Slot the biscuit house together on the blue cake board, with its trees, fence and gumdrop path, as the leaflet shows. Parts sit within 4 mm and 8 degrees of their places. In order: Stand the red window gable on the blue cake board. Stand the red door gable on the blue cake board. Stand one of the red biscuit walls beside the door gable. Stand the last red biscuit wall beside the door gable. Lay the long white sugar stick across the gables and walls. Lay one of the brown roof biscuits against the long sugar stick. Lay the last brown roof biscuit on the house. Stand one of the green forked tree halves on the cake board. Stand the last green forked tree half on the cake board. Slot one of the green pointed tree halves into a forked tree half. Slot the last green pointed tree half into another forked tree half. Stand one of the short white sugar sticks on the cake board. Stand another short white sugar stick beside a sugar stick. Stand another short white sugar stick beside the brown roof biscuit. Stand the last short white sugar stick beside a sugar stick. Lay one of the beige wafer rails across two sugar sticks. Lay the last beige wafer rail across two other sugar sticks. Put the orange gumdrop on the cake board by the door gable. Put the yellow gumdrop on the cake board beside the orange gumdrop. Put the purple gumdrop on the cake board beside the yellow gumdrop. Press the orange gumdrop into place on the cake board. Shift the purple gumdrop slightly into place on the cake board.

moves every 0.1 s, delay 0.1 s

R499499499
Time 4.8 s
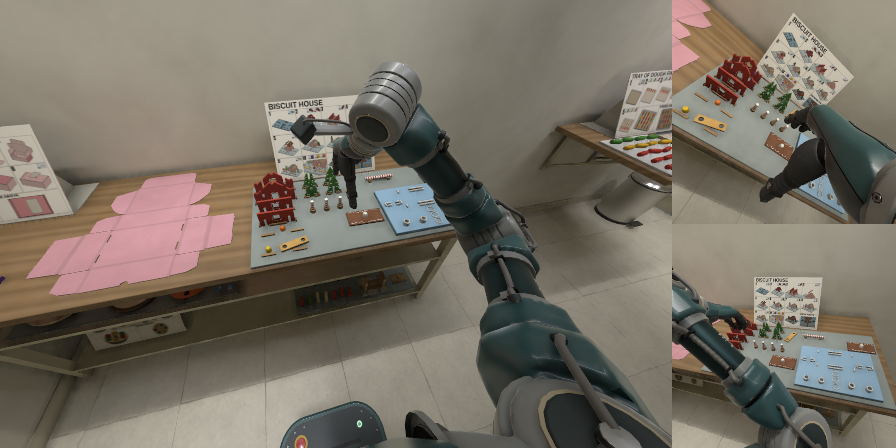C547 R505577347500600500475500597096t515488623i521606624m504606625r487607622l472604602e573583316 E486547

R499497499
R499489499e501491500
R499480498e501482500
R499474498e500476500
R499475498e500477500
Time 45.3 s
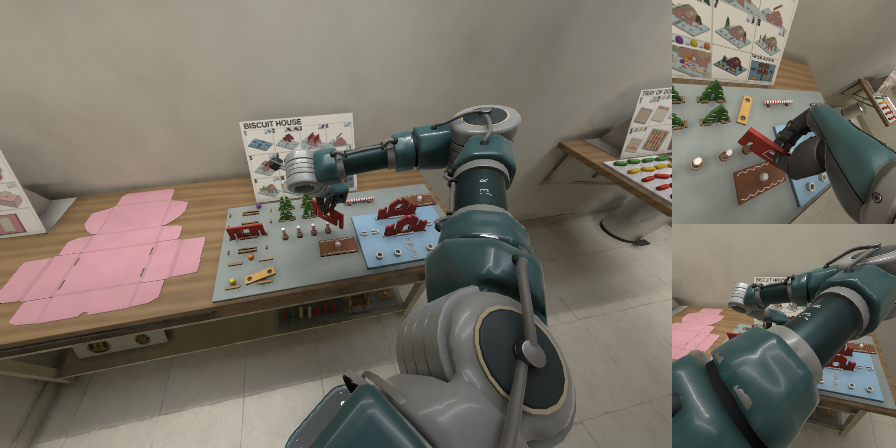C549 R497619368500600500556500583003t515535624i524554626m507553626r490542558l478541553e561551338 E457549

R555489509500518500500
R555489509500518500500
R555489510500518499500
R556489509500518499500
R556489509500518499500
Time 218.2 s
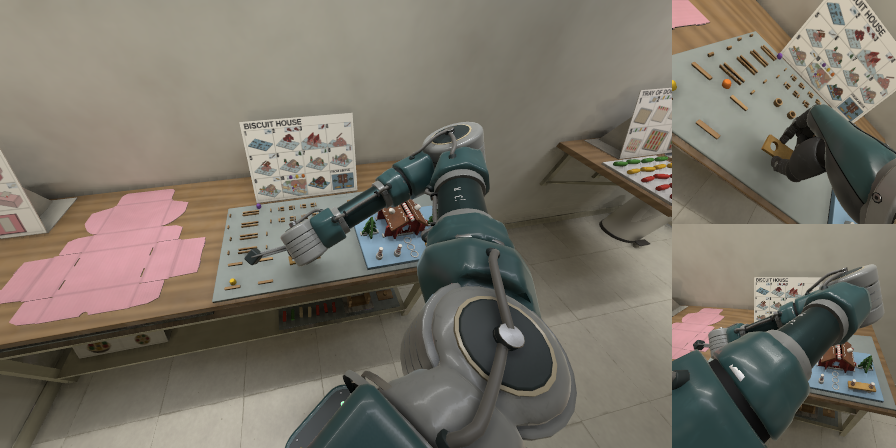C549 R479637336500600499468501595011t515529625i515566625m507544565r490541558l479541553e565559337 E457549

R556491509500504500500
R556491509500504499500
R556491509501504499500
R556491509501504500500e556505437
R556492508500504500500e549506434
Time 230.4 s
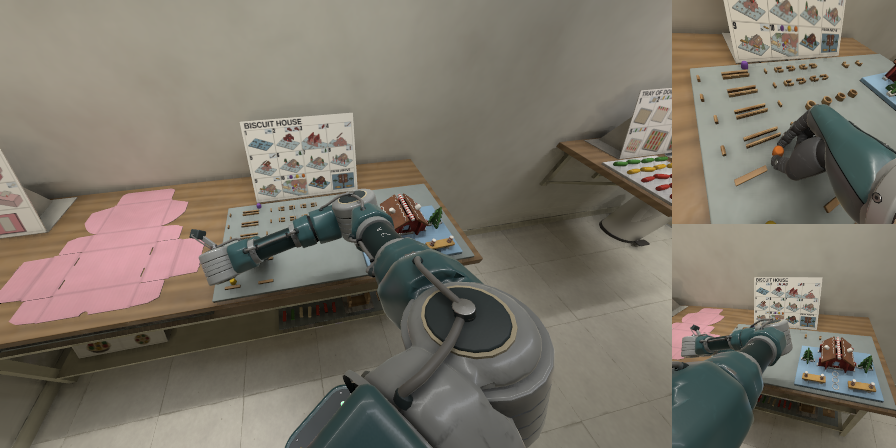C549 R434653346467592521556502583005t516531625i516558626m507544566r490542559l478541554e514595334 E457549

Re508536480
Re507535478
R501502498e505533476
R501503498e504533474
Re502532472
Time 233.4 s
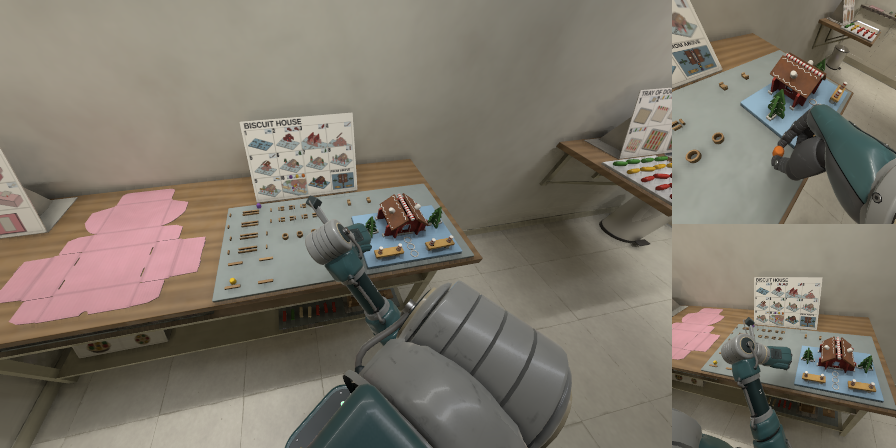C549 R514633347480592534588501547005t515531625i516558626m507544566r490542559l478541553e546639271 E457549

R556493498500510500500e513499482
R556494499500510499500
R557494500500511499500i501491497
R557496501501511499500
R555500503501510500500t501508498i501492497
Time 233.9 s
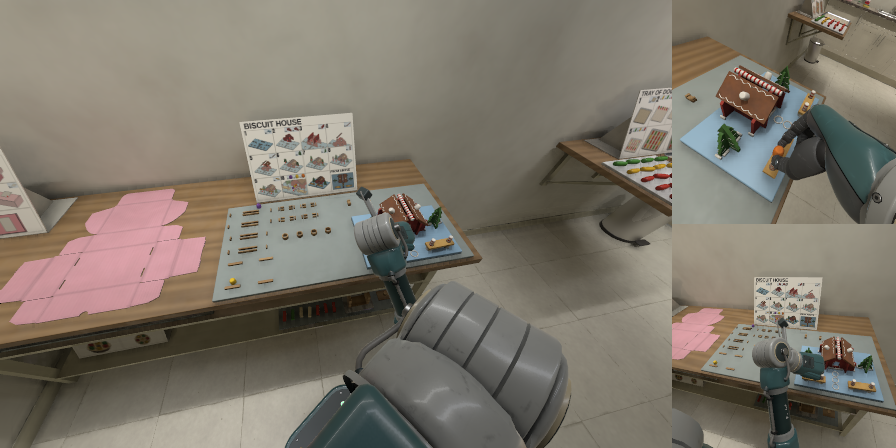C549 R543630348487592537595501531005t515531625i516559626m507544566r490542559l478541553e553638264 E457549

R551508508500510500500e514496493
R542515512500508500500m500500501r500500501l501500501e511497496
R528522516500506499500e506498498
R514524516t501509498i501491498e503499499
R504521513501502499500m500500499r500500499l500500499e506498500
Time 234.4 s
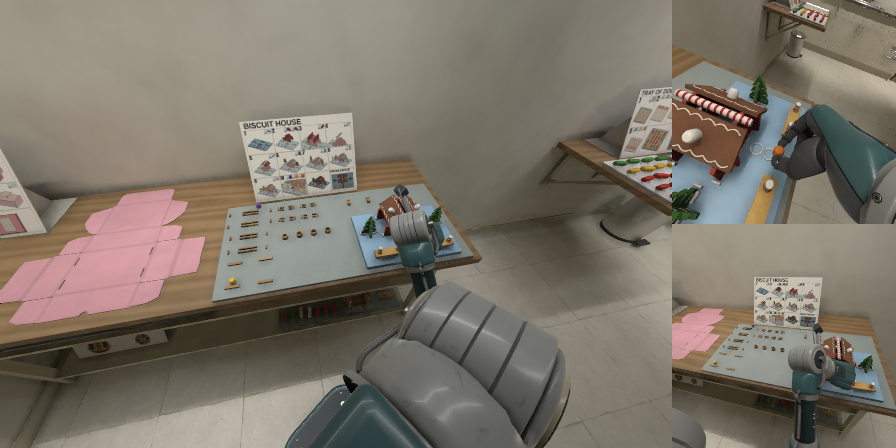C549 R561637354491592538598501520005t515531625i516559626m507544567r490542560l479541554e557637262 E457549

R500515508e505498501
R499507504t501508498
Rt501507498i501493497
Rm500500501r500500501l500500501
Ri501493498
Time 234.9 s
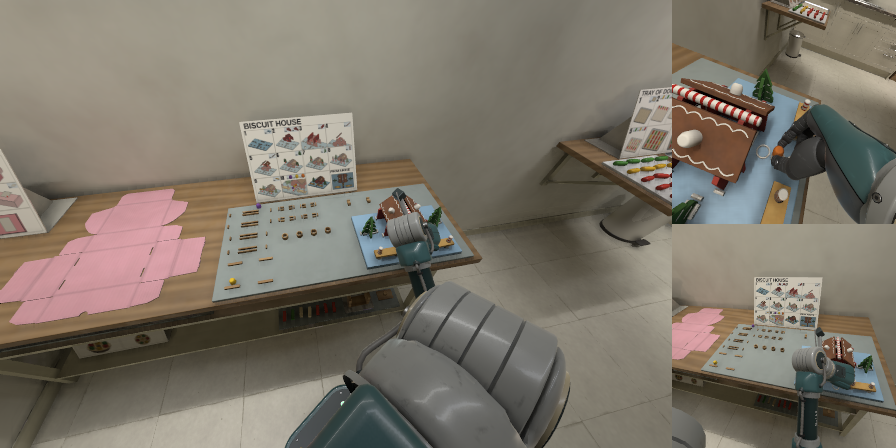C549 R561642357492592539598501519006t515531625i516559626m507544566r490542559l478540553e559636262 E457549

Rm500500502
hold
hold
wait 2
R499500500
R499501502
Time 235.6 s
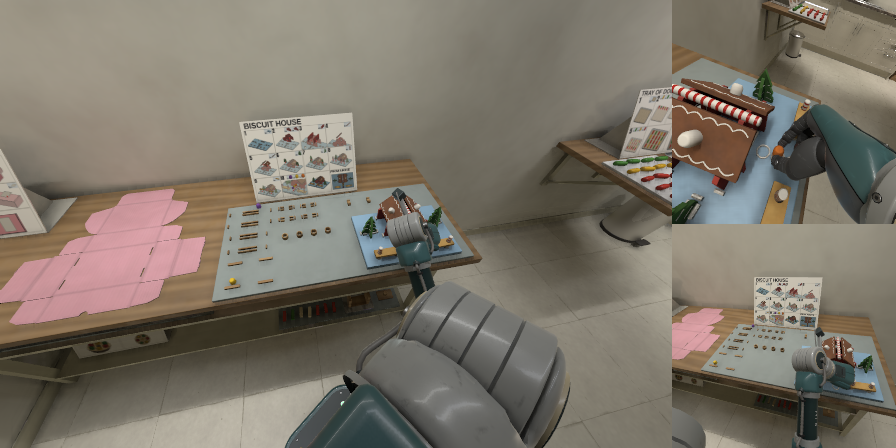C549 R561642357492592539598501519005t515531625i516559626m507544568r490542560l478541554e559636262 E457549

R499502504
R499502504
R498502504
R498502505
R499503505
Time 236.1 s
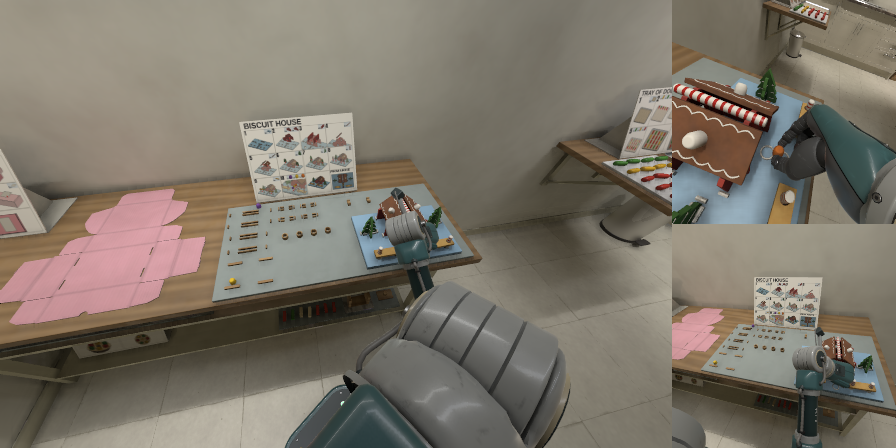C549 R561643360492592539598501519005t515531625i516559626m507544568r490542560l478541554e558636264 E457549

R499503505
R499503504
R499502504
R499502504
R499502504
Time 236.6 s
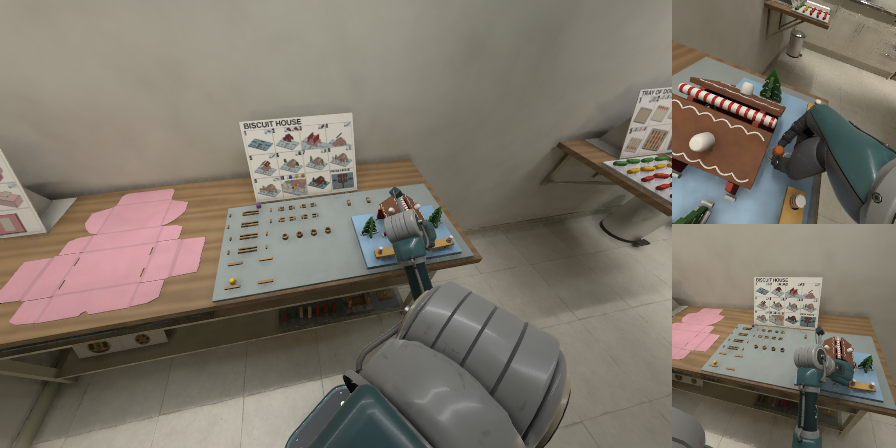C549 R561645362492592539598501519005t515531625i516559626m507544568r490542560l478541554e558636265 E457549

R499503503
R499504501
R499505499
R500505498
R500504499
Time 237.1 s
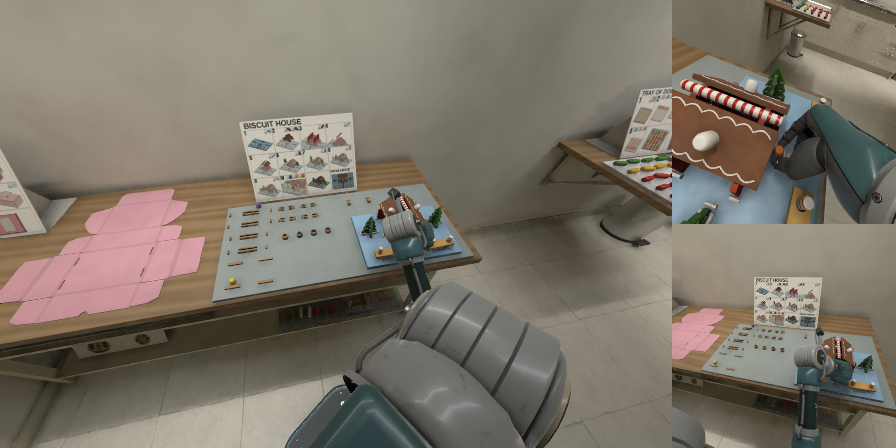C549 R560647363492592539598501519005t515531625i516559626m507544568r490542560l478541554e557637265 E457549

R500504499
hold
R499502499
R499500499
hold
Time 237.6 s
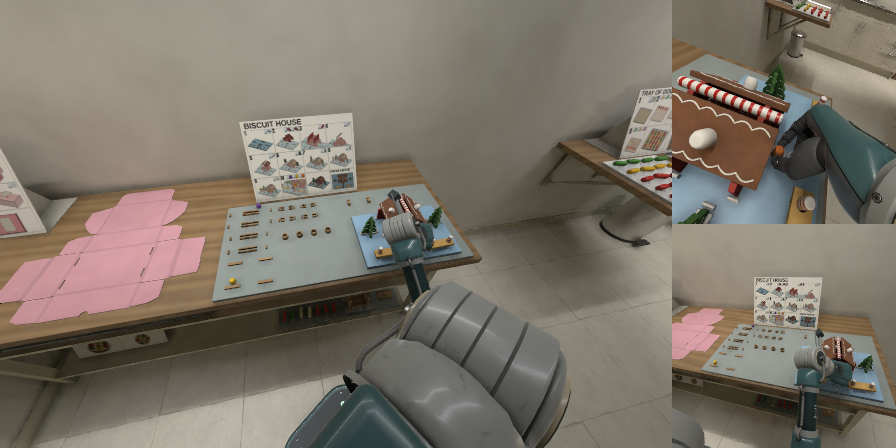C549 R561648363492592539598501519005t516531625i516559626m507544568r490542560l478541554e557637265 E457549

hold
hold
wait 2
Rt500504499i501496499
R500499499t500501500i500499500
Rt500499500i500501500
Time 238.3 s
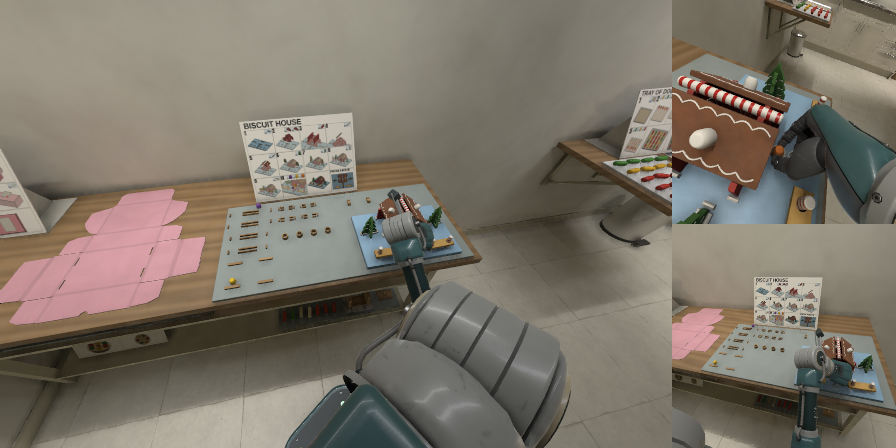C549 R560648363492592539598501519006t515531625i516560627m507544568r490542560l478541554e557637265 E457549

Rt500498500i499502500
Rt500498500i500502500
Rt500497500i499503500
Rt500493500i499509499m500500502r500500502l500500502
Ri500509499r500500503l501498503
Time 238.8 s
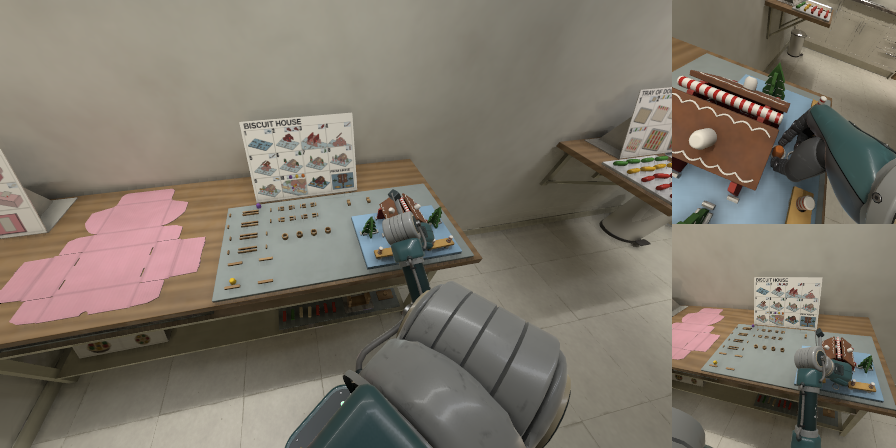C549 R561648363492592539598501519010t515528625i515562627m507544568r490542560l478541554e557637265 E457549

Rt500497499i500506499r499500503
Rm499500502l501499503
Rm499500502r500500502
Rr500500502
Rm500500502l500500501
Rm500500502r500499501l500500501
Rm500500502r500499501
hold
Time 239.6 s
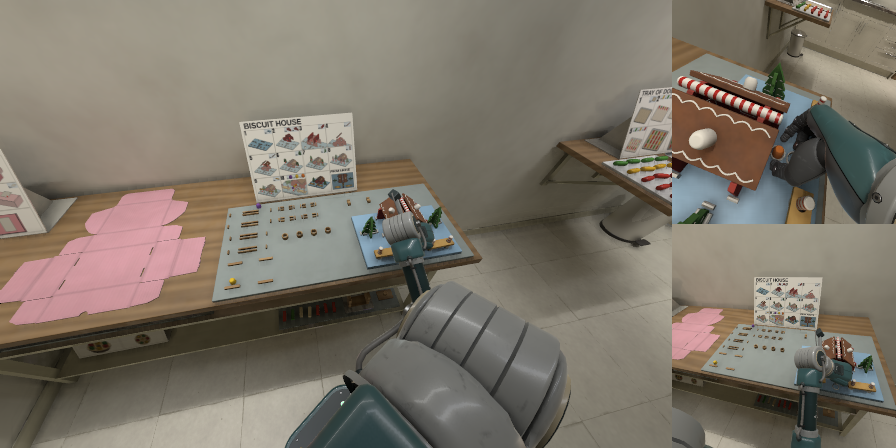C549 R561648363492592539598501519018t515524624i515570625m506544574r490540565l479539559e557637265 E457549

Rm500500501r500500501
R499499499t500497500i500502500r500500501
R500494496t500495500i500505500
R501487492
R502480487
R501476484
R496471481500496499500
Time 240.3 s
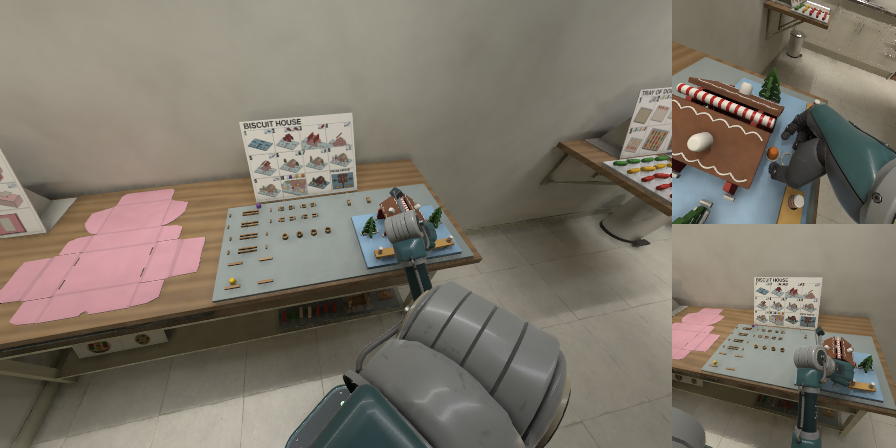C549 R561644361492592539598501519025t515519624i515575625m506544574r490540566l479539559e557637264 E457549

R489468481500492498500e512496498
R480473485500487497500
R471482491500483497500
R466491496500480496500
R464495500500480496500
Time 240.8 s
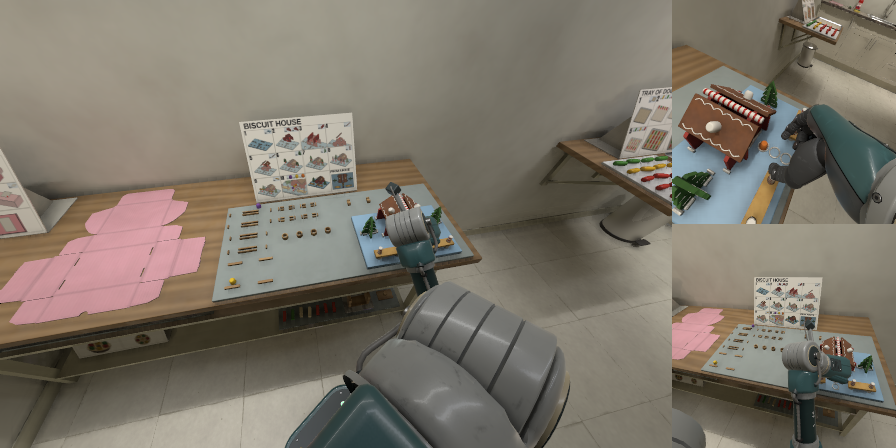C549 R554631353489592537594497534025t515519624i515575625m506544574r490540566l479539559e561635263 E457549

R464499502500480496500e509496503
R465501503500480497500e510495504
R465503503500480496500
R464503503500480497500
R464504503500480496500
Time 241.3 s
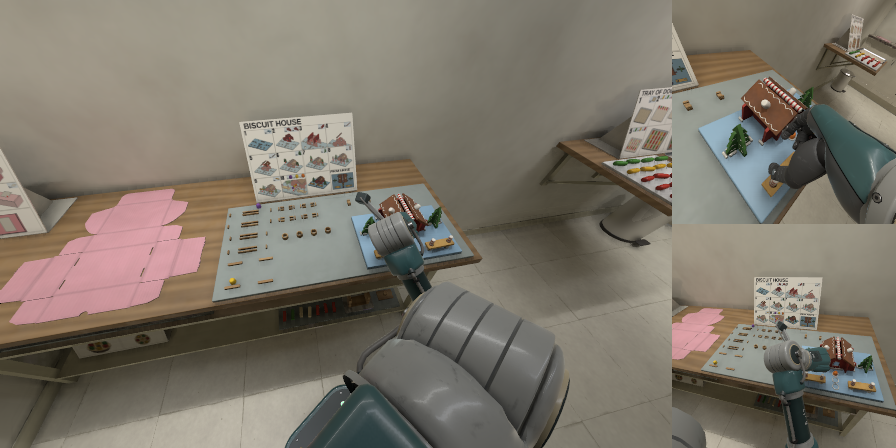C549 R535631354483593532574490567025t515519624i515575625m506544574r490540566l479539559e565633265 E457549

R465503502500480496500
R465503502500480497500
R465503501501480497500e508495512
R465504500501480497500e508494513
R465504499500480496500e506494514
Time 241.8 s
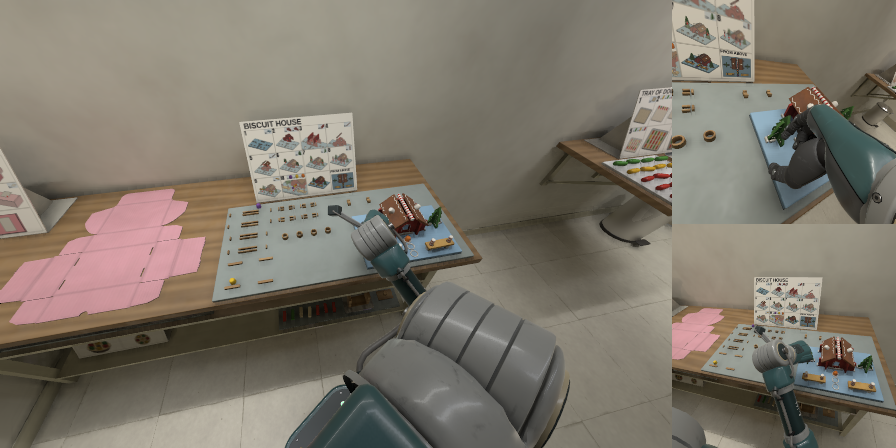C549 R519632355479594526549487586025t515519624i515575625m506544574r490540566l479539559e567632269 E457549

R465503499500480496500e503495516
R465503499500480496500e502495517
R466504498500480497500e502496517
R466504497500481497500e501495518
R466503495501481497500
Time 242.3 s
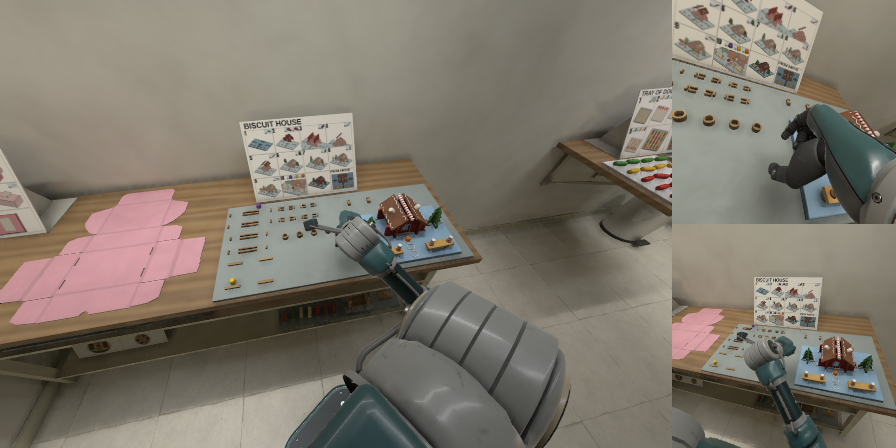C549 R501635354479596519515484598025t515519624i515575625m506544574r490540566l479539559e569630278 E457549

R465503495500480496500
R466503494500480496500
R466503493500480497500
R467503491500480497500
R466503491500480497500
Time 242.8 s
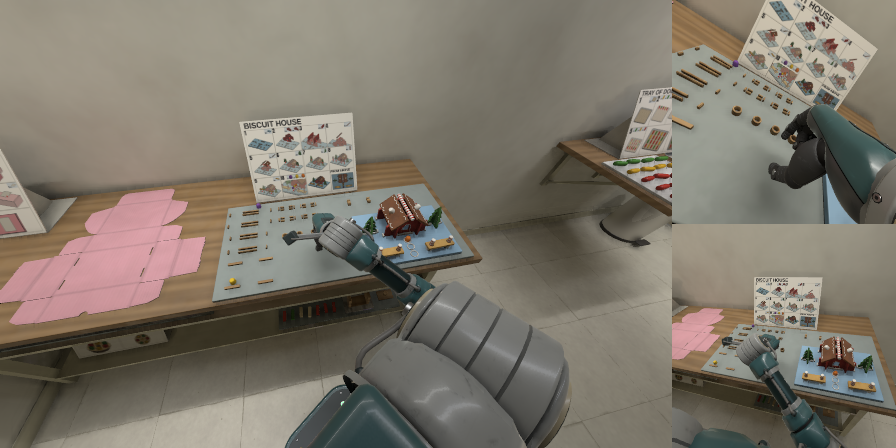C549 R483637351480597511477484596025t515519624i515575625m506544574r490540566l479539559e566627290 E457549

R467503491500480496500
R467503490500481497500
R467503489500481497500
R467503487500480497500
R467503487500480496500
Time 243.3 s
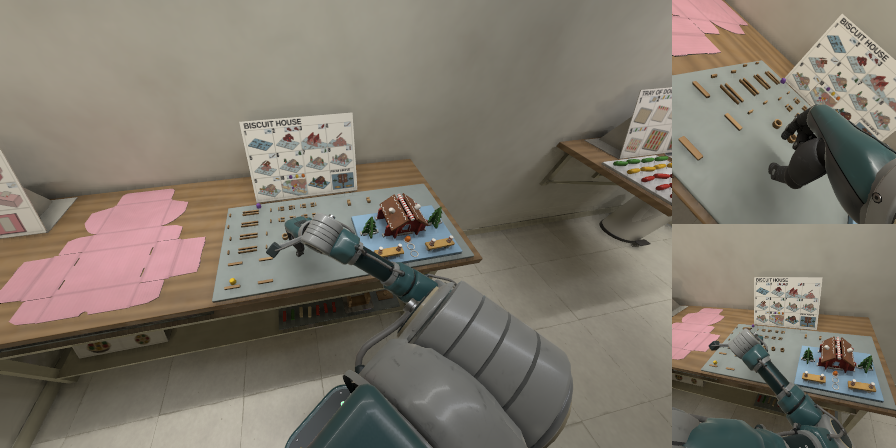C549 R466639346484599505445487583025t515519624i515575625m506544574r490540566l479539559e560625300 E457549

R467503486500480496500
R467503486500480497500
R467503485500480497500
R468504484500481497500
R468503484500481496500
